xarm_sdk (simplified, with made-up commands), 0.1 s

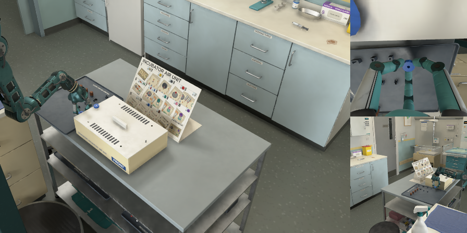R 438 13 54, 0 -3 -100, -83 56 -2, 21, tips 0 -19 151, 16 9 152, -16 9 152. Base. Camera -417 -1290 1308, 60 47 -65, 64 -76 4
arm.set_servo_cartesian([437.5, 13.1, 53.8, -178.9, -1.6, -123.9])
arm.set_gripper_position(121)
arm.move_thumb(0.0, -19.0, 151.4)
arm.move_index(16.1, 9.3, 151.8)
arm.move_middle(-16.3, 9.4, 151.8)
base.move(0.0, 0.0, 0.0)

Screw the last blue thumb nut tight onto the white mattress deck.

arm.set_servo_cartesian([441.9, 6.4, 105.7, -178.9, -1.6, -124.9])
arm.set_gripper_position(37)
arm.move_thumb(0.0, 0.1, 141.1)
arm.move_index(-9.6, -4.9, 134.9)
arm.move_middle(9.4, -4.8, 134.9)
base.move(0.1, 0.0, 0.0)
